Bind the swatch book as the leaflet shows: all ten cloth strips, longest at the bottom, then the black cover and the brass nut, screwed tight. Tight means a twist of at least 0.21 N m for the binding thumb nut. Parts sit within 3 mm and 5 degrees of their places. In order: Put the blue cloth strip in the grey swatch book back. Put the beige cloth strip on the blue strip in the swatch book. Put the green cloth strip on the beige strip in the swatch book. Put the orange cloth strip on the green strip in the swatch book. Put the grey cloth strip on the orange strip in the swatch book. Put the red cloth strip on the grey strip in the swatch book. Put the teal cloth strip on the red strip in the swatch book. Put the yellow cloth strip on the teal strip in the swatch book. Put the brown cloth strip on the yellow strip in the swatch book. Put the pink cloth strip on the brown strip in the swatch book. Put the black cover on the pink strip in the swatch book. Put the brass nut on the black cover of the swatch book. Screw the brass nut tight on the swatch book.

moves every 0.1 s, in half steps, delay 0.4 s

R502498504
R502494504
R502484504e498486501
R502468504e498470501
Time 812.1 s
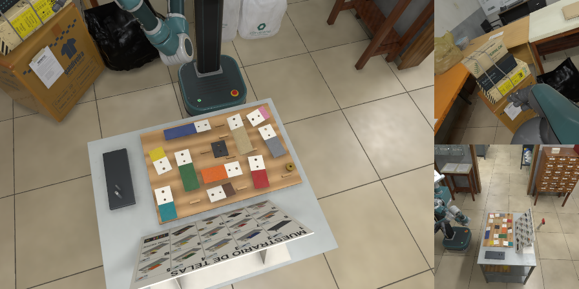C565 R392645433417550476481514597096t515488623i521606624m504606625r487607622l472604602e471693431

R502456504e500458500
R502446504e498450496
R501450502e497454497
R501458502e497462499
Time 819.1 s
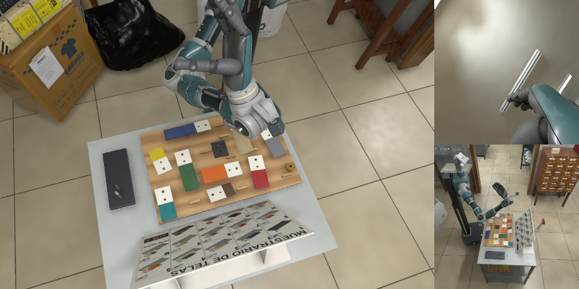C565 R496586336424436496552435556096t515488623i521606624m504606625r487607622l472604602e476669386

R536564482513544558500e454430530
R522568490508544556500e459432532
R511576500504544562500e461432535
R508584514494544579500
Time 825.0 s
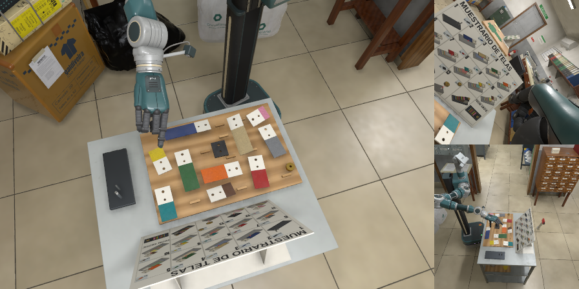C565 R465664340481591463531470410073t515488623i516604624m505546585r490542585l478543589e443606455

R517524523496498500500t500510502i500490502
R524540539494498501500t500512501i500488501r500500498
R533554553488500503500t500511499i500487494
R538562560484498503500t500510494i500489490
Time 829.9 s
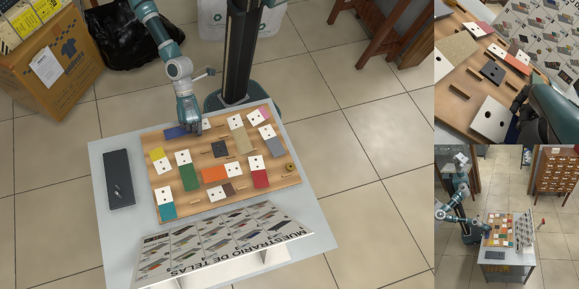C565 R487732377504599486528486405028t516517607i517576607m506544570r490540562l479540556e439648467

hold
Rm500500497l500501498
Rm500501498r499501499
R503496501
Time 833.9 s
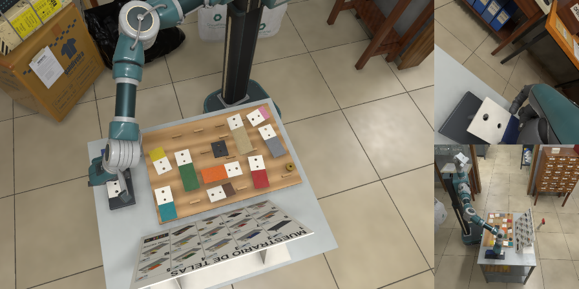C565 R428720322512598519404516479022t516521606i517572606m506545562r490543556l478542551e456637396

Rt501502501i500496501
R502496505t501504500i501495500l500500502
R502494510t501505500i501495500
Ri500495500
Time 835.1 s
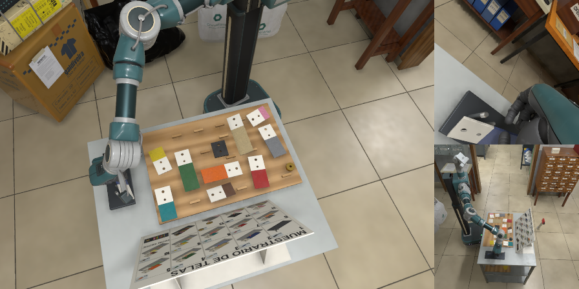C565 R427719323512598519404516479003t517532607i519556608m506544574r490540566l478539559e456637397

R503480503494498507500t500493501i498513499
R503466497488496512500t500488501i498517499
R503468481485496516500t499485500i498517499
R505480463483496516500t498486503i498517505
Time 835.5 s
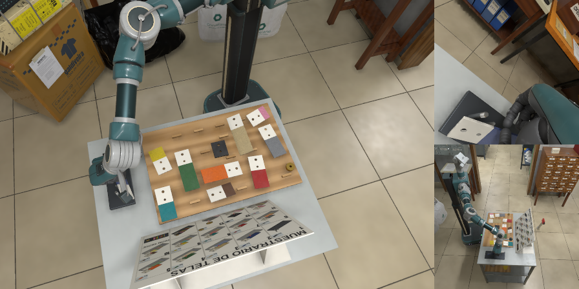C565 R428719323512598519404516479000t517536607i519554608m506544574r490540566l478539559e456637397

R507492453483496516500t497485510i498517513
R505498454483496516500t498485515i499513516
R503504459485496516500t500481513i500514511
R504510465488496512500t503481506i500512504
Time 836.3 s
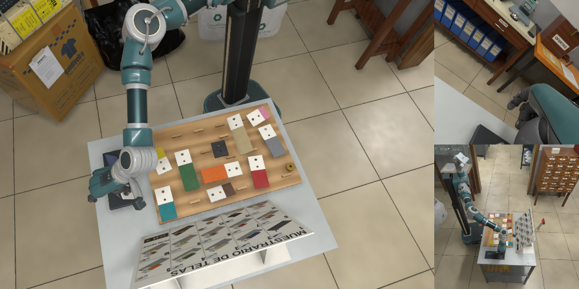C565 R428716306489599498404489473063t516494624i515599625m506544574r490540566l478539559e461635391

R502534504
R501528506
R502516505
Re489534509
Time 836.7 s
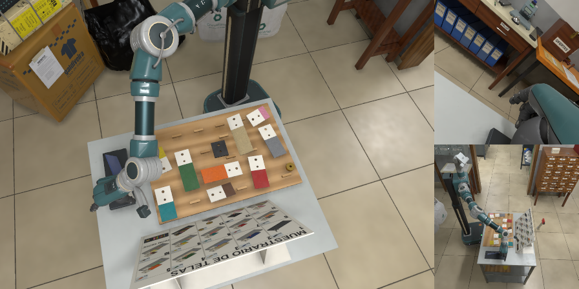C565 R428724304488599497404488473072t516488623i515606624m506544574r490540566l478539559e467637386

Re482534519
hold
hold
hold
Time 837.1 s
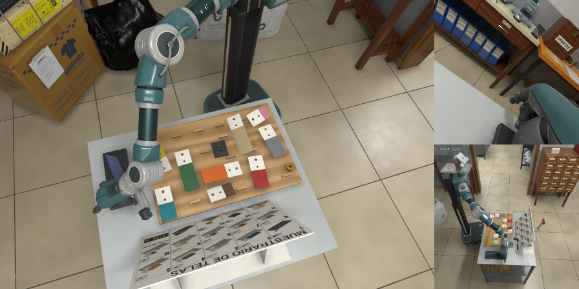C565 R428728304488599497405488473072t515488623i515606624m506544574r490540566l478539559e468641385

R503498503
hold
hold
hold
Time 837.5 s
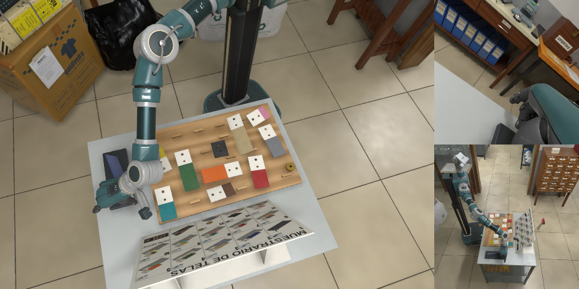C565 R428728304488599497405488473072t515488623i515606624m506544574r490540566l478539559e466643387

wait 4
R497498512
R494500520
R490500526
R490498531
R488496532
R486498533
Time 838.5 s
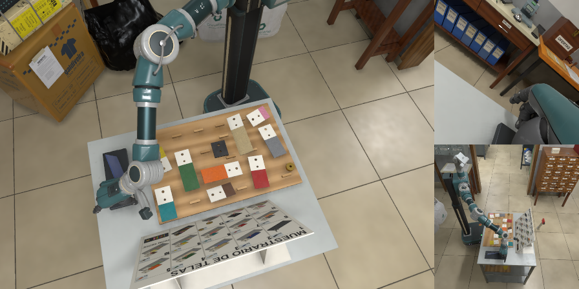C565 R427728305488599497405488473072t515488623i515606624m506544574r490540566l478539559e464643388

R486498533
R489498529
R490496526
R490498526
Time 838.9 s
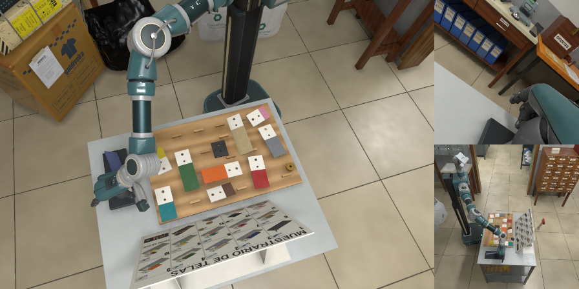C565 R424728311488599497404488473072t515488623i515606624m506544574r490540566l478539559e459642393

R490498526
R491496524
R495482518500498500500
R500470515501496497500
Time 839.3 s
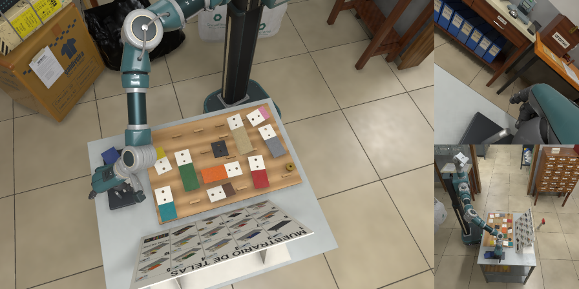C565 R422728316488599497405488473072t515488623i515606624m506544574r490540566l478539559e455641398

R504472524504488494500
R506482537505482491500
R507490545504478489500
R508496547504476489500
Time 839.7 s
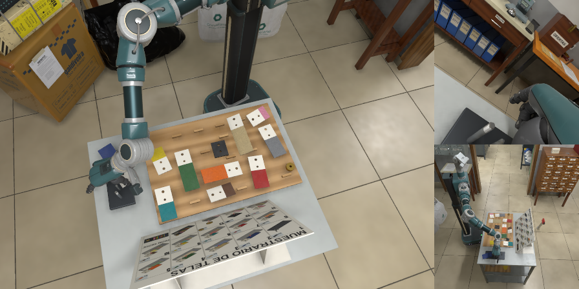C565 R420726320488599497405488472072t515488623i515606624m506544574r490540566l478539559e451640404

R507498541504478489500
R507498530503484492500e486506537
R506500517502492495500
hold
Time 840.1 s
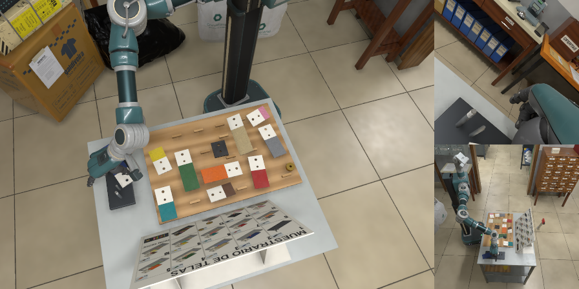C565 R421722328495600499409495459072t515488623i515606624m506544574r490540566l478539559e444639417

R501498502500500500500
hold
hold
hold
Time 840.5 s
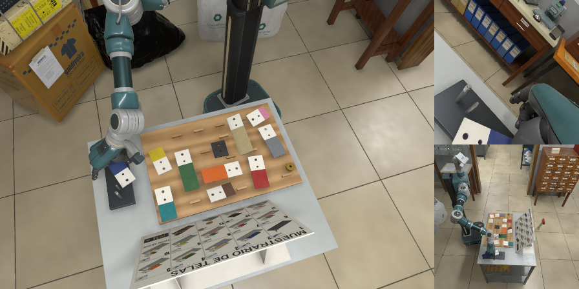C565 R422722333500600500414500450072t515488623i515606624m506544574r490540566l478539559e441640423

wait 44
R511506510500492500500t500510502i500490502
R519514518500486500500t500515502i500485502
R520514520500482500500t500515498i500484497
R516510515500480500500t500512493i500488491
R509506509t500510487i500495493
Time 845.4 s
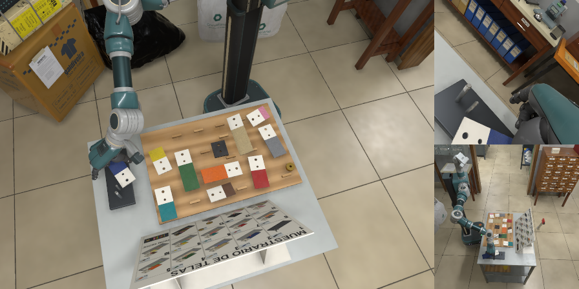C565 R423723333500600500414500449072t515488623i515605624m506544574r490540566l478539559e441640423

Rt500503495i500497492
Rt500503494i500497494
R503498501t500504498i500496498m500500499
Rt500502496i500499498m499500500
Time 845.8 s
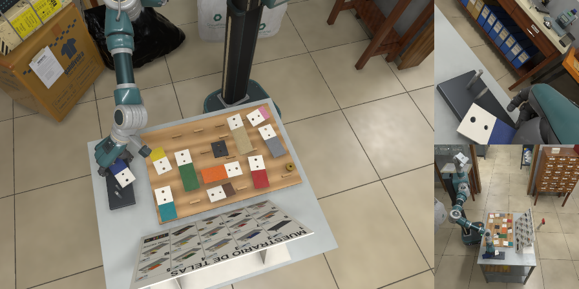C565 R426725337500600500421500438041t515508620i515584619m506544574r490540566l478539559e440639427

Rm499500500
R503500501i500501499m500500501
R502500499
R502500499
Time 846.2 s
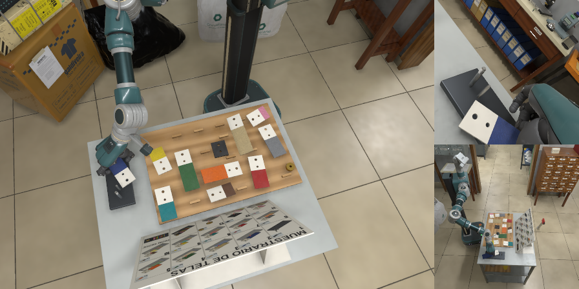C565 R426726337500600500421500438034t515513612i515581613m506544574r490540566l478539559e440639427

hold
hold
R501514502
R501530502
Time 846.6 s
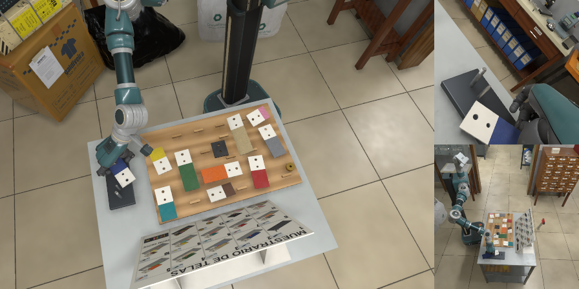C565 R426726336500600500421500438035t515513611i515581612m506544575r490540566l478539559e440640426

R501534502
R501528502
R501514502
hold
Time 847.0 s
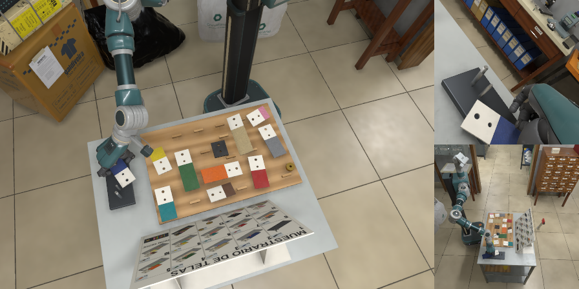C565 R426729336500600500421500438035t515513611i515581612m506544575r490540566l478539559e441640424

hold
R501504502t501504496i501495496
R501508502
Rt501504497i501496497e503506497
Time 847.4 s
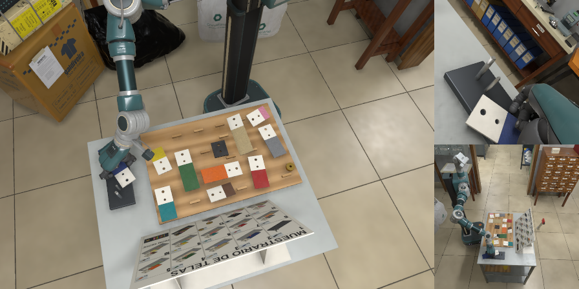C565 R426733336500600500421500438035t515513611i515581612m506544575r490540566l478539559e442640422

Rt500503499i500500499
Ri500499500m500500499
Rt500503500i500497500m500500497r500500497l500500498
R503492501l501500497
R503486501t500504499i501495498m500500497r500500497
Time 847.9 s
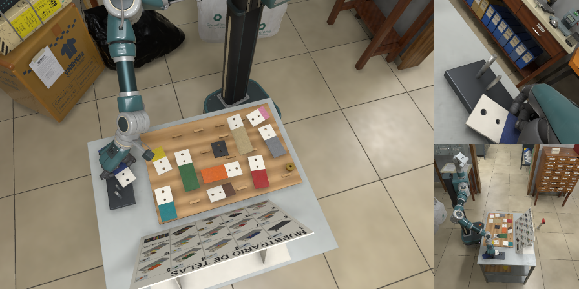C565 R426734336500600500421500438029t516517607i516577608m506544575r490540566l478539559e442640422

R501478502t500505499i501495498m500500497r500500497l501501498
R501470502t500506499i501494498m500500497r500500497l500500498
R502470504m500500497r500500497l500500498
R502472504t501507498m500500497r500501497l500501498
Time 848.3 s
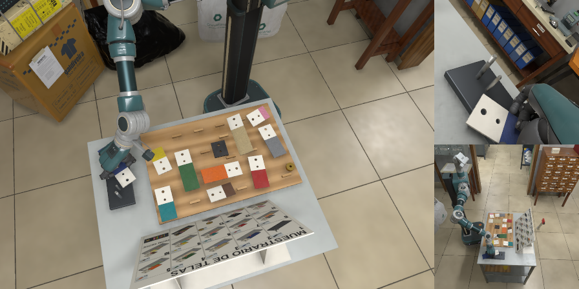C565 R426733336500600500421500438028t516518607i516577608m506544572r490540563l479539557e441640422

R503482501m500500497l501501498
hold
Rt500506499m500500497r500501498l500501498
hold
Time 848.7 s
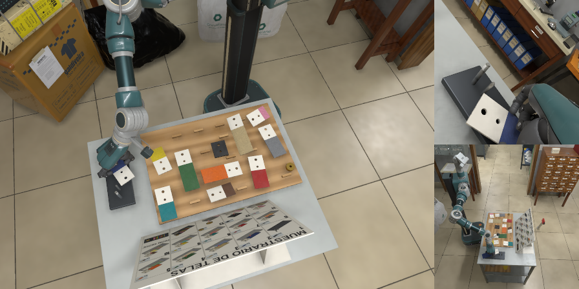C565 R426728336500600500421500438028t516518607i516577608m506544568r490540560l479540555e440640426

R501494502t499507498i501492497m500501498
R501478502500508500500t500511497i502489496r500501499
R499462503503518501500i502488496
R494456501506534504500
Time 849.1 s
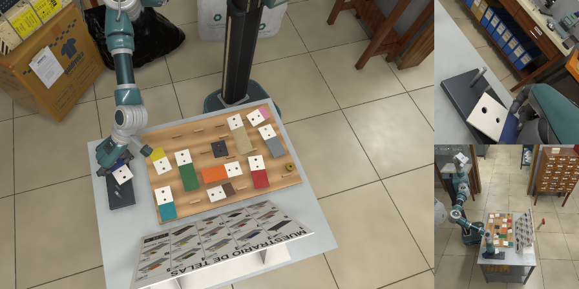C565 R426726336500600500421500438028t517518607i516577608m506544564r490541557l479541552e440640426

R491460500507544506500
R491468500507542506500e514504463
R492476501504532505500e511504466
R496486502503518503500e509504481
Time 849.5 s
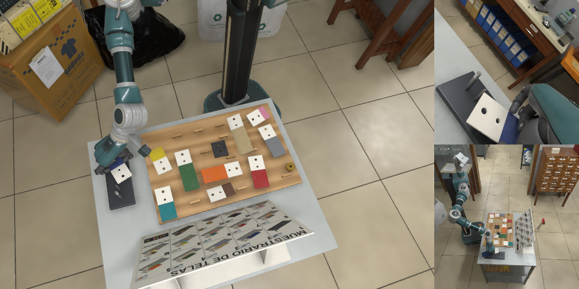C565 R425721336499600501416500446028t517518607i516577608m506545563r490542556l478541551e441639425

hold
hold
hold
hold
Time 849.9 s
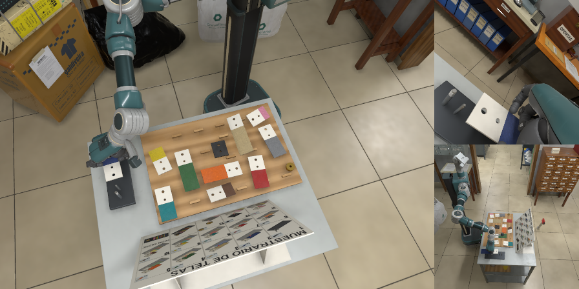C565 R423715336497600506404499471028t517518607i516577608m506545563r490542556l478541551e442640420

R506500484
R511504466498502501500
R516506458
R515506460500502500500
R514506467500502500500
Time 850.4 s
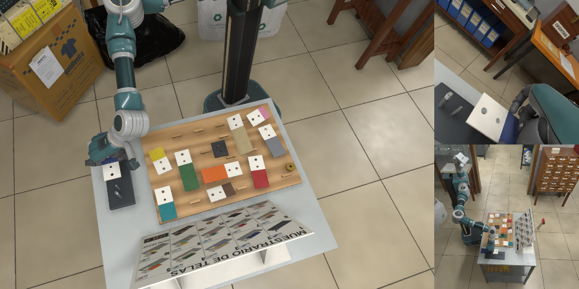C565 R423715336497600507404499472028t517518607i516577608m506545563r490542556l478541551e443640418

R511508475
R505504487500502500500
hold
R502498504
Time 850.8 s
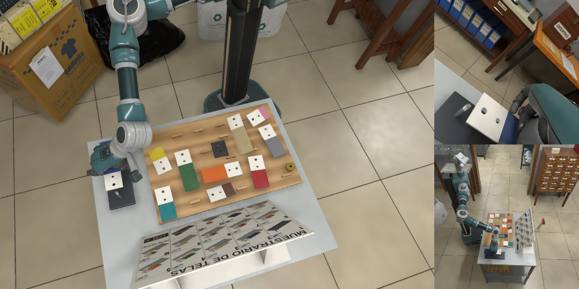C565 R426717327497600507404499473028t517518607i516577608m506545563r490542556l478541551e448640408

hold
hold
hold
R500498504
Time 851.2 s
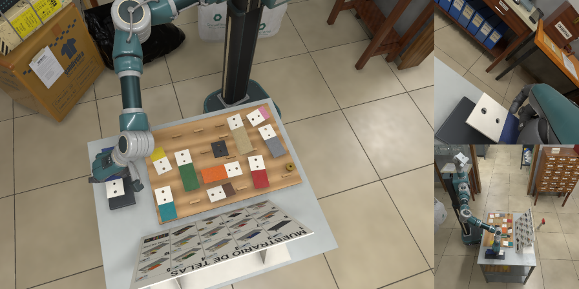C565 R427718324498600507403499475028t517518607i516577608m506545563r490542556l478541551e450640406

hold
hold
hold
hold
R502500504
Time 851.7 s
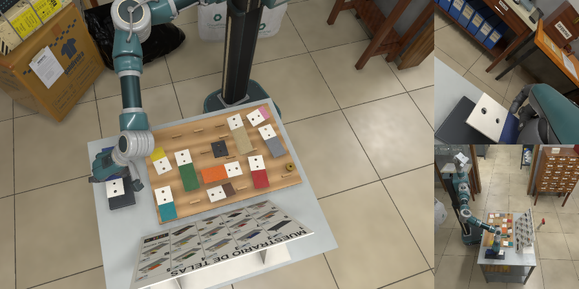C565 R427718324497600507403499475028t517518607i516577608m506545563r490542556l478541551e449640406

R502502504
R502504504
hold
R501502502
R501504502
R502504504
hold
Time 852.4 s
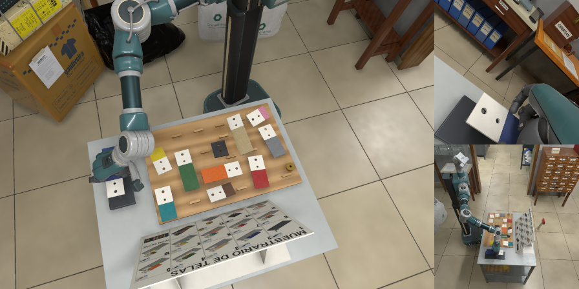C565 R427719324497600507403499474028t517518607i516577608m506545563r490542556l478541551e450640406

hold
hold
R499502503
R499508503
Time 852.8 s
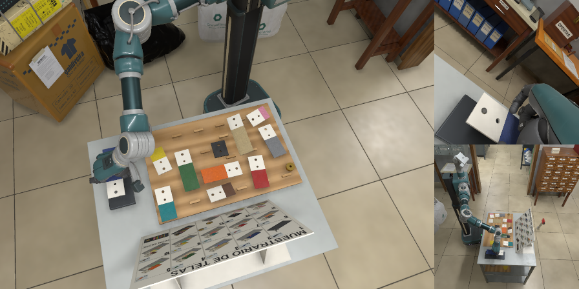C565 R427720324497600507403499475028t517518607i516577608m506545563r490542556l478541551e450640405

R502508504
R502506504
R502504504
R501504502
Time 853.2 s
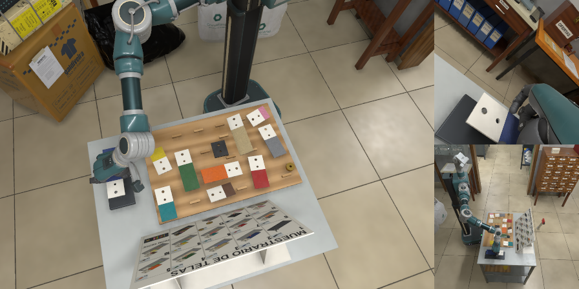C565 R426721324498600507403499475028t517518607i516577608m506545563r490542556l478541551e450640405

R501504502
R502504504
R502512504
R502520504
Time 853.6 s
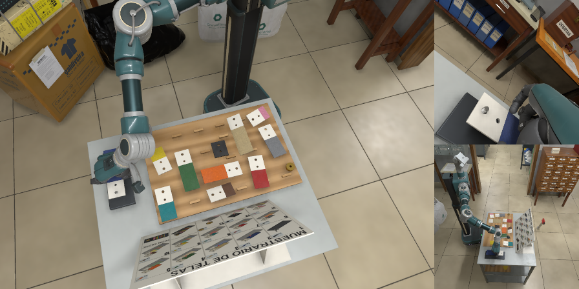C565 R427723324497600507403499475028t517518607i516577608m506545563r490542556l478541551e451640404

R502524504
R501524502
R502522504
R502522504
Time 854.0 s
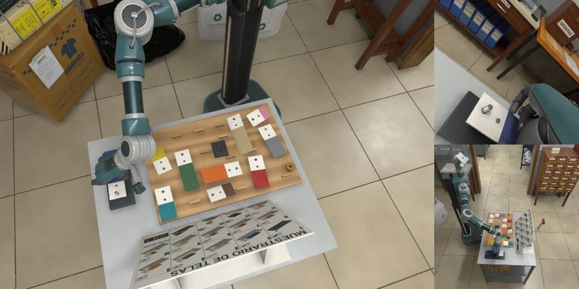C565 R427727324498600507403499475028t517518607i516577608m506545563r490542556l478541551e452640403

R502524504
R502522504
R502512504
Rt500511497i501489497r499501499l500500499
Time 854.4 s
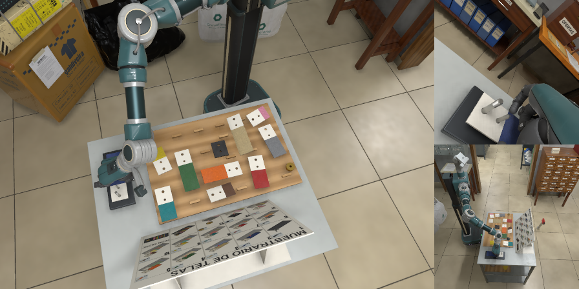C565 R427731324498600507403499475028t517518607i516577608m506545563r490542556l478541551e453641400

hold
hold
R500500504t500506499i501494499
R500498504t501500500i501500500l500500501
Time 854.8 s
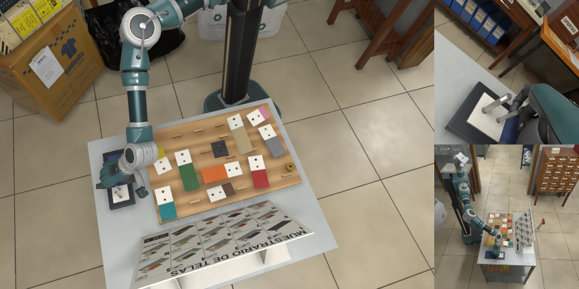C565 R427734324498600507403499475028t516519607i516578608m506545563r490543556l478542551e455642399

R500494504t500499500i500501500
R502486504t499498500i499502501r501500500
R502462504t499497501i499503503
R502438504496502502500t499495504i499503504m500499505r500500503l501499503
R502416505488512508500m500498507r500499504
R505408506480524514500m500499507r500498507l501498505
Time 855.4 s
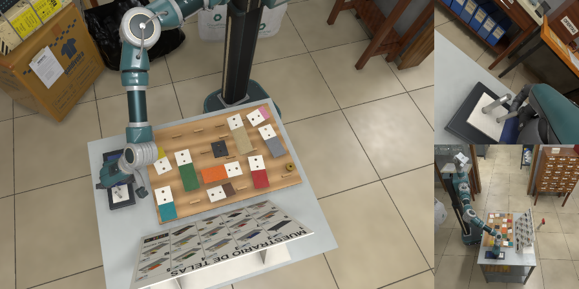C565 R426734324497600507403499475029t517518607i516578608m506545563r490543556l478542551e454641399

R517418512473534514500t500499501m500500506r500499504l500500503
R532438518469542514500r499500503l500500503
R546462525466544511500r500500502l500500502
R558478531466544507500m500500501r500500502
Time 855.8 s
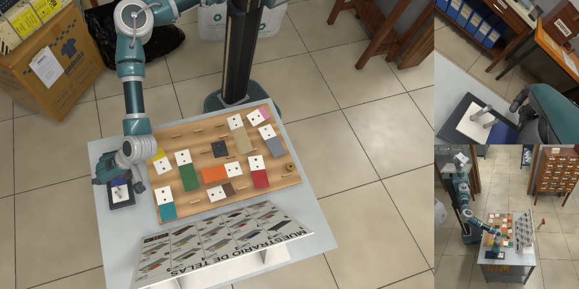C565 R427719324494600501402494481035t515513610i515582612m506543569r490542559l478540554e449639407

R564490535468546501500
R566496534471548498500r500499501l501500501
R568498535475548489500r500499501
R570498534479548483500l500499501
